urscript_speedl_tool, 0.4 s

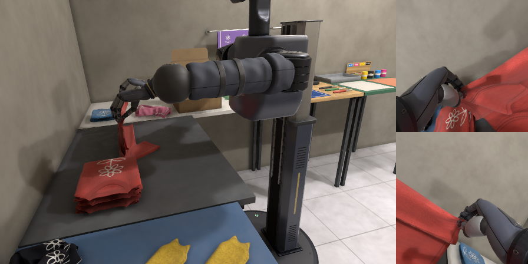R -386 286 1225, -75 63 -19, -61 -77 -17, 0, tips 19 49 121, 20 62 127, 4 51 123, -13 50 122, -28 52 109. L -292 281 860, -46 88 -13, 85 47 23, 0, tips 15 -44 122, 17 -59 125, 3 -57 125, -13 -52 121, -28 -54 109. Base. Camera 457, -2 38 93, 100 5 0

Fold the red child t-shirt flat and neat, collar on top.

speedl(in_tool([0.001, -0.094, -0.024, -0.12, 0.01, 0.01]), a=5) # right
rq_move(255) # right
set_thumb([0.000, 0.000, 0.000]) # right
set_index([0.000, 0.000, 0.000]) # right
set_middle([0.000, 0.000, 0.000]) # right
set_ring([0.000, 0.000, 0.000]) # right
set_little([0.000, 0.000, 0.000]) # right
speedl(in_tool([-0.001, 0.101, 0.009, 0.00, 0.00, 0.00]), a=5) # left
rq_move(255) # left
set_thumb([0.000, 0.000, 0.000]) # left
set_index([0.000, 0.000, 0.000]) # left
set_middle([0.000, 0.000, 0.000]) # left
set_ring([0.000, 0.000, 0.000]) # left
set_little([0.000, 0.000, 0.000]) # left
set_base([0.000, 0.000, 0.000])
